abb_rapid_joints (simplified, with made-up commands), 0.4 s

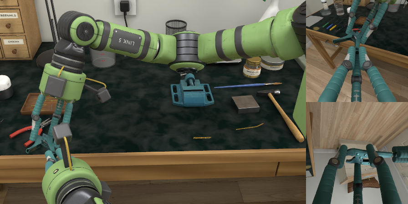R joints 58 33 -38 84 -113 87 158, 609 -165 135, 32 39 -86, -81 58 -3, 41. L joints 42 20 -47 92 -106 35 -6, 576 -86 149, 42 -87 -24, -78 -49 40, 9. Torso joints 688. Camera 410 412 601, -3 -83 -56, -100 3 0
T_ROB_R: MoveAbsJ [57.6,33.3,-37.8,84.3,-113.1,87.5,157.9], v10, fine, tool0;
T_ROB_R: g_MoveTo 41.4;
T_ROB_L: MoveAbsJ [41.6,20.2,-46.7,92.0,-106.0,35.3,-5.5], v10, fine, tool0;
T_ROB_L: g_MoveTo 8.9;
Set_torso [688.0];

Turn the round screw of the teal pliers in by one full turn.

T_ROB_R: MoveAbsJ [57.5,33.2,-37.8,84.5,-112.8,87.5,157.8], v10, fine, tool0;
T_ROB_R: g_MoveTo 31.7;
T_ROB_L: MoveAbsJ [47.7,24.2,-56.0,91.8,-102.5,28.7,-63.8], v100, fine, tool0;
T_ROB_L: g_MoveTo 0.2;
